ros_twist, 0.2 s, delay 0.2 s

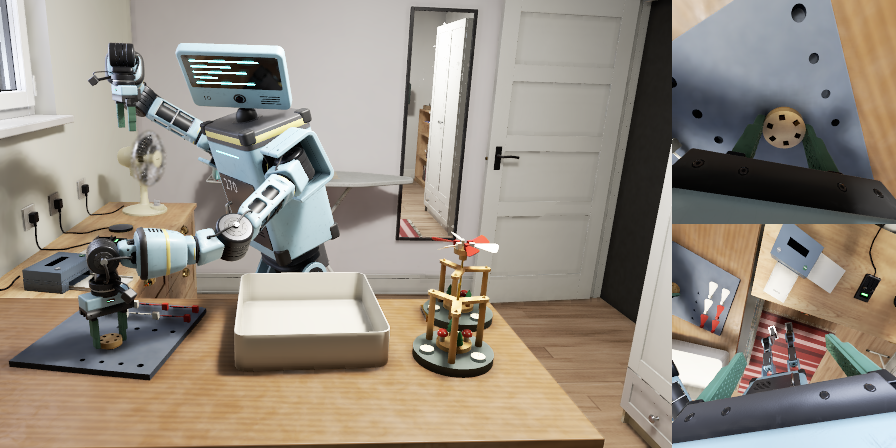R 412 -132 490, 0 0 -100, 0 -100 0, 110. L 613 366 38, 0 0 -100, 99 17 0, 52. Base. Camera 871 1632 666, -56 -78 -27, -82 58 3

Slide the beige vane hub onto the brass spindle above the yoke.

right_twist: {linear: {x: 0.000, y: 0.000, z: 0.000}, angular: {x: 0.00, y: 0.00, z: 0.00}}
right_gripper: {position: 0.110}
left_twist: {linear: {x: -0.019, y: 0.015, z: 0.124}, angular: {x: 0.00, y: 0.00, z: 0.00}}
left_gripper: {position: 0.042}
cmd_vel: {linear: {x: 0.000, y: 0.000}, angular: {z: 0.00}}
